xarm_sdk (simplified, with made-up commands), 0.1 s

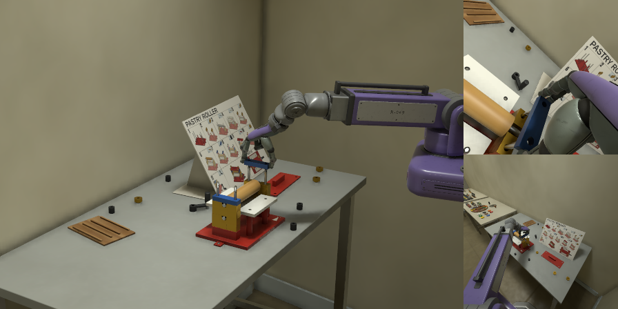R 600 256 1052, 0 -4 -100, 99 -17 0, 79, tips 15 1 122, 24 96 121, 6 95 123, -8 28 65, -16 31 56. Base. Camera -39 2283 1800, 32 -89 -32, -94 -34 1
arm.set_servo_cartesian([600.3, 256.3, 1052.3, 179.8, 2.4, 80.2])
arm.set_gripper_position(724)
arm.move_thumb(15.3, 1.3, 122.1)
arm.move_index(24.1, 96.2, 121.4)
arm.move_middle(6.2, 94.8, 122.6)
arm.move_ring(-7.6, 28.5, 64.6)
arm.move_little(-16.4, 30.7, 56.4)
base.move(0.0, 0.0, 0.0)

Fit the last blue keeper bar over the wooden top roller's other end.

arm.set_servo_cartesian([600.3, 255.8, 1025.0, 179.8, 2.4, 80.1])
arm.set_gripper_position(587)
arm.move_thumb(16.2, 24.3, 120.8)
arm.move_index(23.3, 87.9, 123.2)
arm.move_middle(6.1, 80.0, 121.8)
arm.move_ring(-7.9, 28.3, 63.4)
arm.move_little(-16.0, 30.6, 57.2)
base.move(0.0, -0.1, 0.0)
